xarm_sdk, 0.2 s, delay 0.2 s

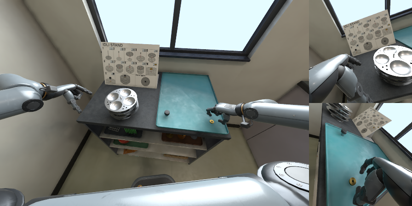R 412 -385 30, 2 1 -100, 85 53 2, 22, tips 17 20 107, 26 73 109, 6 44 75, -13 40 67. L 496 314 156, -2 -31 -95, -100 2 2, 70, tips 17 13 121, 29 -105 124, 6 -43 74, -13 -40 67. Base. Head -5 50. Camera 127 -7 546, 64 -6 -77, -9 -100 0
right.set_servo_cartesian([412.0, -385.0, 29.8, 178.9, -0.1, 121.8])
right.set_gripper_position(198)
right.move_thumb(17.3, 19.5, 107.4)
right.move_index(26.4, 73.1, 109.3)
right.move_middle(5.6, 43.7, 74.5)
right.move_ring(-13.1, 40.0, 67.1)
left.set_servo_cartesian([496.0, 314.4, 156.4, 179.0, -17.9, -91.0])
left.set_gripper_position(622)
left.move_thumb(17.0, 12.7, 121.4)
left.move_index(29.0, -105.0, 123.8)
left.move_middle(5.6, -43.3, 74.4)
left.move_ring(-13.1, -40.1, 66.8)
base.move(0.0, 0.0, 0.0)
head.move(-5.2, 50.0)

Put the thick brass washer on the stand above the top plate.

right.set_servo_cartesian([411.2, -384.0, 27.6, 179.2, -0.1, 122.0])
right.set_gripper_position(201)
right.move_thumb(17.5, 20.0, 107.6)
right.move_index(26.6, 73.3, 109.4)
right.move_middle(5.6, 43.7, 74.4)
right.move_ring(-13.3, 39.9, 66.4)
left.set_servo_cartesian([495.9, 314.6, 156.4, 179.0, -17.9, -91.0])
left.set_gripper_position(623)
left.move_thumb(16.7, 13.4, 121.2)
left.move_index(28.7, -104.5, 124.4)
left.move_middle(5.6, -43.3, 74.6)
left.move_ring(-13.3, -39.9, 66.1)
